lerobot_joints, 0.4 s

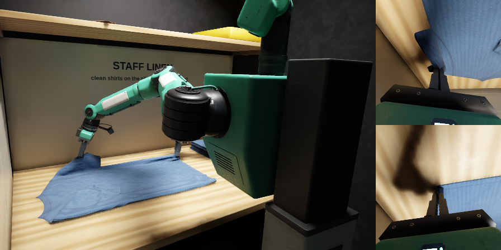R joints 83 12 -98 59 -89 71 -49, 734 -29 44, 4 12 -99, -99 -11 -6, 5. L joints 101 -17 123 73 63 46 28, 731 454 102, 16 31 -94, -95 31 -6, 2. Torso joints 627. Base. Camera -488 525 493, 87 -44 -21, -44 -90 4
{"right_j1.pos": 82.5, "right_j2.pos": 11.6, "right_j3.pos": -98.2, "right_j4.pos": 58.9, "right_j5.pos": -88.5, "right_j6.pos": 70.7, "right_j7.pos": -49.2, "right_grip.pos": 5, "left_j1.pos": 100.9, "left_j2.pos": -17.1, "left_j3.pos": 123.2, "left_j4.pos": 72.9, "left_j5.pos": 62.6, "left_j6.pos": 45.6, "left_j7.pos": 28.2, "left_grip.pos": 2, "t1.pos": 626.9, "forward.pos": 0.0, "left.pos": 0.0, "turn_left.pos": 0.0}

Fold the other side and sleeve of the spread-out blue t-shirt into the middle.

{"right_j1.pos": 82.5, "right_j2.pos": 11.6, "right_j3.pos": -98.2, "right_j4.pos": 59.0, "right_j5.pos": -88.5, "right_j6.pos": 70.7, "right_j7.pos": -49.2, "right_grip.pos": 6, "left_j1.pos": 101.0, "left_j2.pos": -17.2, "left_j3.pos": 123.3, "left_j4.pos": 73.2, "left_j5.pos": 62.8, "left_j6.pos": 45.4, "left_j7.pos": 28.0, "left_grip.pos": 1, "t1.pos": 626.9, "forward.pos": 0.0, "left.pos": 0.0, "turn_left.pos": 0.0}
